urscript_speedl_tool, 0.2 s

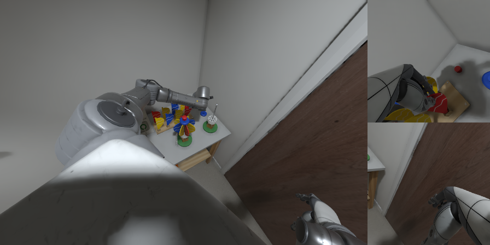R 436 583 3, 0 100 0, 69 0 73, 104, tips 9 -10 133, 25 112 135, 7 113 135, -11 113 131. L 43 700 662, -22 97 -11, 40 -1 -92, 0, tips 17 -44 134, 25 -60 134, 6 -58 133, -11 -43 71. Base. Head 43 54. Camera 1603, 0 81 59, 100 0 0

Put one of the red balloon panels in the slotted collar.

speedl(in_tool([0.000, 0.000, 0.000, 0.00, 0.00, 0.00]), a=5) # right
rq_move(0) # right
set_thumb([0.000, 0.000, 0.000]) # right
set_index([0.000, 0.000, 0.000]) # right
set_middle([0.000, 0.000, 0.000]) # right
set_ring([0.000, 0.000, 0.000]) # right
speedl(in_tool([-0.019, 0.000, -0.080, 0.00, 0.00, 0.00]), a=5) # left
rq_move(255) # left
set_thumb([0.000, 0.000, 0.000]) # left
set_index([0.000, 0.000, 0.000]) # left
set_middle([0.000, 0.000, 0.000]) # left
set_ring([0.000, 0.000, 0.000]) # left
set_base([0.000, 0.000, 0.00])
set_head([0.00, 0.00])
